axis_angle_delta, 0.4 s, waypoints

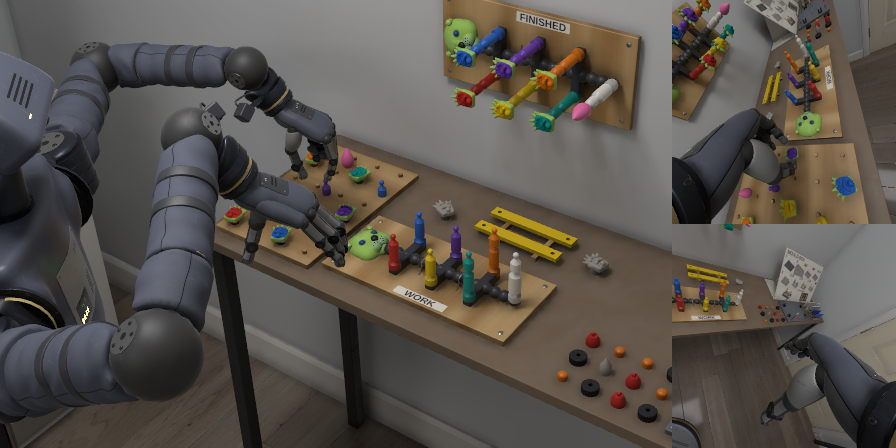R 433 -88 324, 0 0 -100, 100 0 0, 96, tips 15 -12 123, 21 106 124, 4 106 125, -13 107 122, -28 104 102. L 467 379 140, 1 0 -100, -97 24 -1, 16, tips 15 -25 124, 15 -69 125, 6 -44 74, -10 -40 66, -21 -39 60. Base. Camera 485 -1261 1205, 1 81 -58, 100 -5 -7

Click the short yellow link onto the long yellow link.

right position: 0.0 0.0 0.0; rotation: -0.53 -0.84 -0.14 0.1
left position: -7.2 4.6 -2.5; rotation: 0.01 0.03 -1.00 16.0; gripper: 1.5; thumb: 0.0 0.0 0.0; index: 0.0 0.0 0.0; middle: 0.0 0.0 0.0; ring: 0.0 0.0 0.0; little: 0.0 0.1 -0.1
base: 0.0 0.0 0.0
